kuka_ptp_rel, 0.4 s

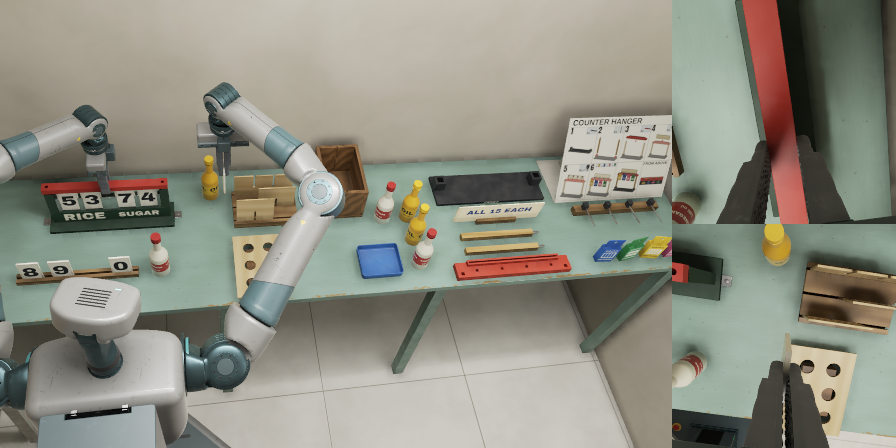R joints 127 38 -110 86 -62 96 -136, 626 -275 308, 0 0 -100, 0 -100 0, 4. L joints 114 12 -116 70 -61 80 -40, 707 55 165, 0 0 -100, 100 0 0, 25. Torso joints 596. Base. Camera -520 -216 1699, 55 -20 -81, -16 -98 13

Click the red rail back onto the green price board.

R: PTP_REL {A1 -0.19, A2 -0.18, A3 -0.03, A4 -0.41, A5 -0.02, A6 0.02, A7 -0.23}
R: GRIP(0.0)
L: PTP_REL {A1 -1.30, A2 -0.06, A3 -0.34, A4 0.08, A5 -0.79, A6 -1.10, A7 0.14}
L: GRIP(0.0)
